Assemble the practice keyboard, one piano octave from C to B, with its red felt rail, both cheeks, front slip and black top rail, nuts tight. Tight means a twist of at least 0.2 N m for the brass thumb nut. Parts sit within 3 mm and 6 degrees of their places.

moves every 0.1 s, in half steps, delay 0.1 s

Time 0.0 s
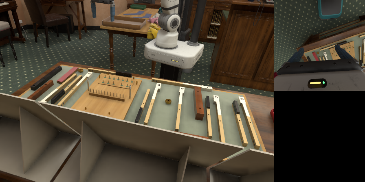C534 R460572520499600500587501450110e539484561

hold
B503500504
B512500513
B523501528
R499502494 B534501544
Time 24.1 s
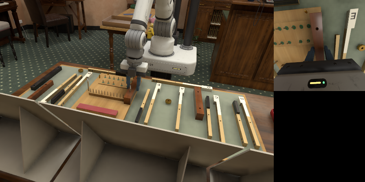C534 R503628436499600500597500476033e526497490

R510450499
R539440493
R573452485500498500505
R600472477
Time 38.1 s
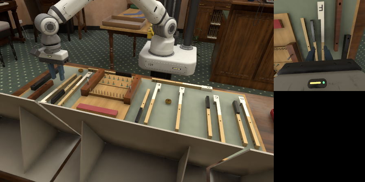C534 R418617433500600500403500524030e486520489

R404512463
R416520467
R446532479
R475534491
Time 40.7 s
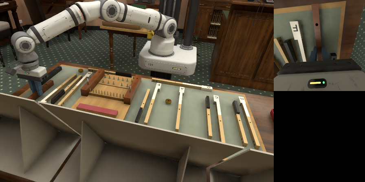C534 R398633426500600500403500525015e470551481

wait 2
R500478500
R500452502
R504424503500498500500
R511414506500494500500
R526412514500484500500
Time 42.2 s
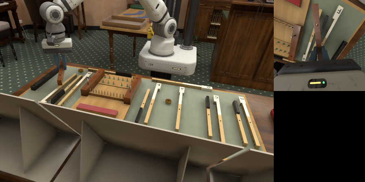C534 R425608439500600499403499477015e493510495

R604500554500448498500
R602500554500448498500
R602500552500446498500
R602498552500446500500
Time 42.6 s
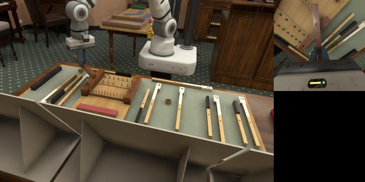C534 R448608451499600500421499439015e506498503

R602498552500448500500
R600500552500448500500
R596506549502450498500
R587522544502454498500
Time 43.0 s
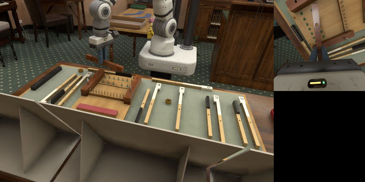C534 R468608462499600499448499414015e520489513

R572540538500462498500
R549556527500474500500
R528560516500486500500
R511556506
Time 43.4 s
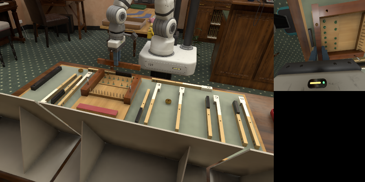C534 R483615469499600500473499404015e525487516

R504546501
R500526500500500500500
hold
hold
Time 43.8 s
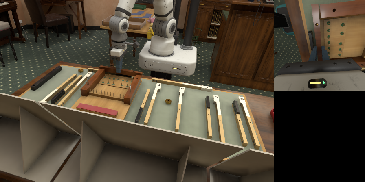C534 R484625470499600500476500403015e521490510

hold
R500500500
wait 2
R502500500
R502504498
R503506496
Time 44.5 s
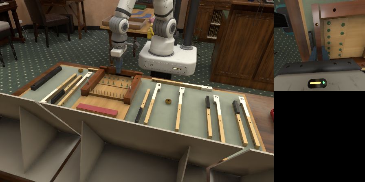C534 R485625470499600500476500403015e521490510

R500510498
R500510500
R500510502
R500510500
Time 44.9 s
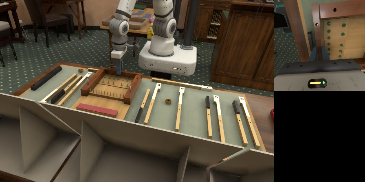C534 R485626470499600500476500403015e520490509

R500510500
R500510500
R500510500
R500508500
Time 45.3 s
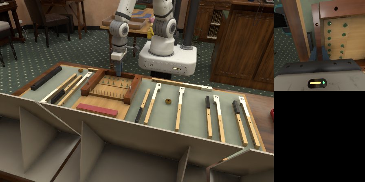C534 R485629470499600500476500403015e519491508

hold
hold
R500500500
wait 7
R500500500500500500514
R500500500500500500506
hold
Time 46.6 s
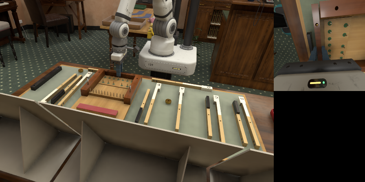C534 R485629470499600500476500403015e518492507

hold
hold
hold
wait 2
R502476498
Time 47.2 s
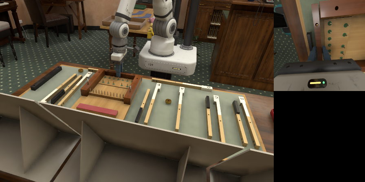C534 R485629470499600500476500403021e518492507

R507454493500496500506
R532448472500484500500
R561460450500474500500
R582480428500466500500
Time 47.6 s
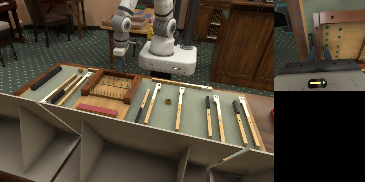C534 R489621466499600500482500402027e523489511

R589492423500462500500
R589500421500458498500
R591500421500458498500
R591502419500460498500
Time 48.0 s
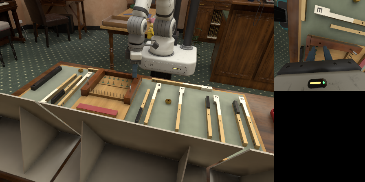C534 R504620453499600500505500400027e531489506

R593500420500460498500
R591502419500460498500
R591500419498458498500
R591500419498458498500
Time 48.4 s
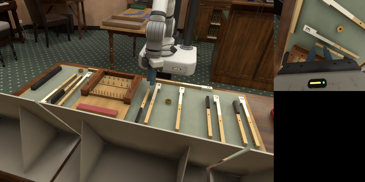C534 R525620435499600501536501407027e537491497

R591500419498458500500
R591502419500460500500
R591502419500460498500
R591502419500460498500
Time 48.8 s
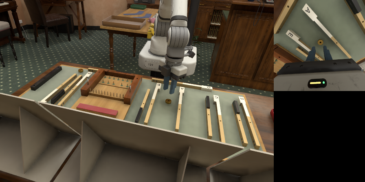C534 R541620421499600500558501419027e544496488

R591500421500460498500
R593500422498460498500
R591500421498460498500
R591500419498460500500
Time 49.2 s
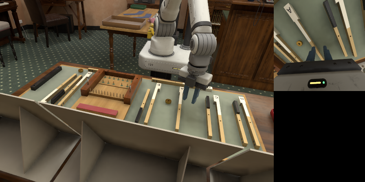C534 R562620403500600500580500441027e552503478

R591500419500460500500
R591502421500460498500
R584504426500462498500
R559518447498474500500
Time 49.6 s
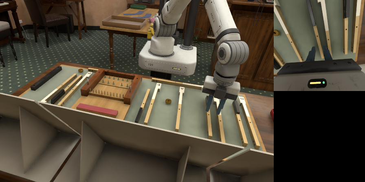C534 R580620387500600501594500465027e562514467

R532530472498486500500
R509524491
hold
R500500500
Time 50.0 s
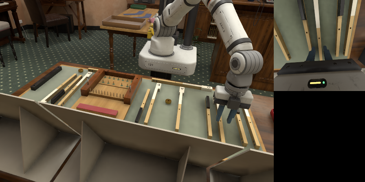C534 R587624381500600500597500474027e566522461

hold
hold
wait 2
R500512498
R503526494
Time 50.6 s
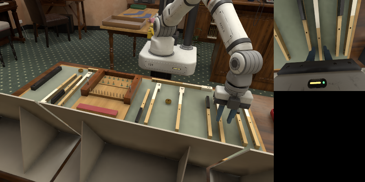C534 R587624381500600500597500474027e566522461

R503534494
R503532496
R500526500
R500522500
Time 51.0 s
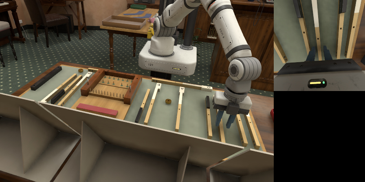C534 R587630380500600500597500474027e567525459

R500512500
hold
hold
R500500500500500500473
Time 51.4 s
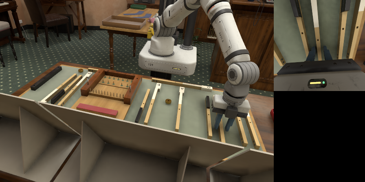C534 R587633380500600500597500474027e567526458

hold
hold
hold
hold
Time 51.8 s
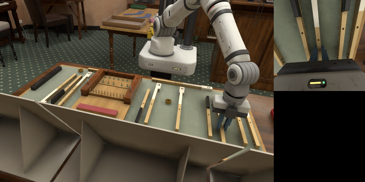C534 R587633380500600500597500474013e567527458

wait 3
R500476502
R500452502
R498424502
R492414503
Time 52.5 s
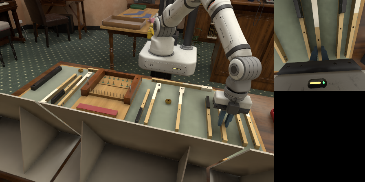C534 R587627381500600500597500474012e567524459

R475410507
R454418514
R428438523
R410460528
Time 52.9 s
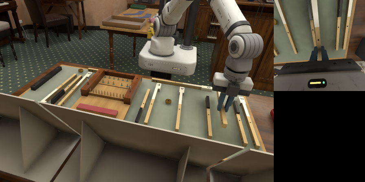C534 R583612382500600500597500474012e563516465

R397482531
R391494532500498500500
R391500532
R391498534
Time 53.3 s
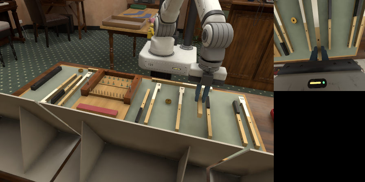C534 R560607388501600500597499475012e553508472

R391498534
R391500534
R391500532
R391500532
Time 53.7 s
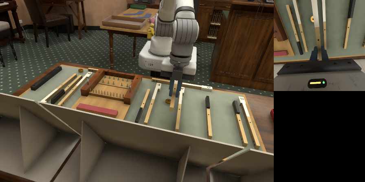C534 R538607395501600499597499475012e544504477

R391498532
R391498532
R391500534500498502500
R391500532
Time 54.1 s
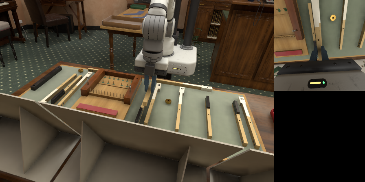C534 R516607401500600500597499475012e534502480

R395506533
R403516530
R426536523
R452552514
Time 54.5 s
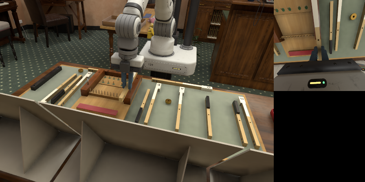C534 R497608407500600499597500476012e525502483

R479556507
R494546503
R500526502
hold
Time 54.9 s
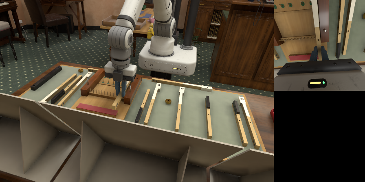C534 R491619409500600500597500476012e521506479

R500500500
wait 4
R500500500
R500502500500502500500
hold
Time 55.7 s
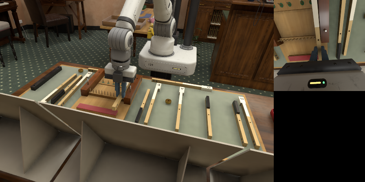C534 R491620409500600500597500476012e521506479

R500502500
R500504500
R500508500
R500508500
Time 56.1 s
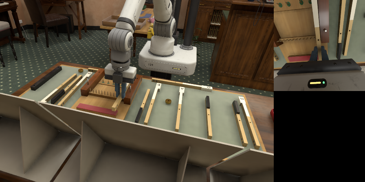C534 R491621409500600500597500475012e521507478

R500508500
R500508500
R500510500
R500508500
